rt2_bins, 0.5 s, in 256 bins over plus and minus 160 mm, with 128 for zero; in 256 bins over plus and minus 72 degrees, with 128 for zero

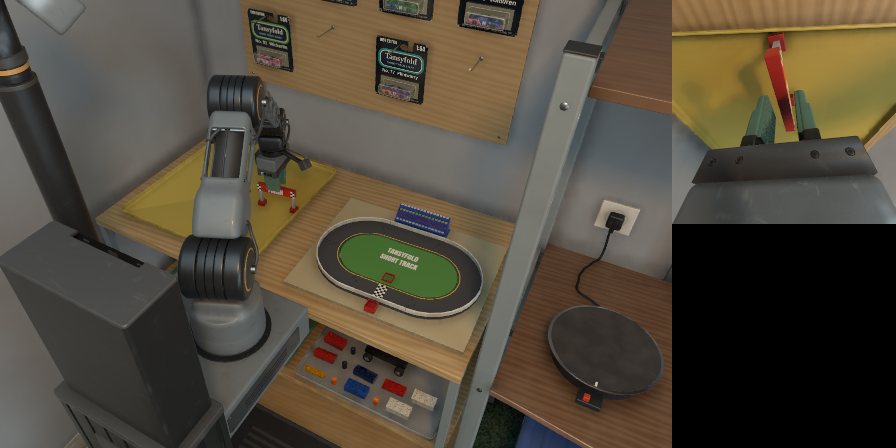R 541 220 92, 0 0 -100, -99 -15 0, 27. Base. Camera -428 -508 975, 66 37 -65, 49 -87 0

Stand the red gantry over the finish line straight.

0 128 128 113 128 128 128 183 128 128 128
